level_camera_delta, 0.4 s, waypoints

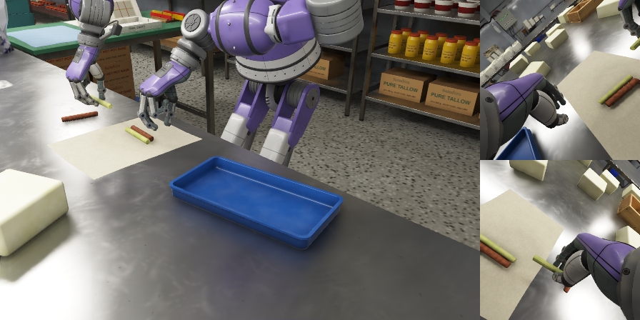R -382 392 1119, 23 95 20, -67 31 -68, 9, tips 15 34 124, 24 58 125, 7 58 125, -10 43 56. L -180 377 922, -1 100 -1, 85 1 52, 18, tips 15 -30 124, 24 -63 126, 6 -63 125, -10 -40 66. Base. Camera 466, 0 46 89, 100 0 0

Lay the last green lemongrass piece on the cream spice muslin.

R572512431511509490491t502510497i499494498m499496499r500500500 L500500500500500500499t500500500i500500500m500500500r500499500
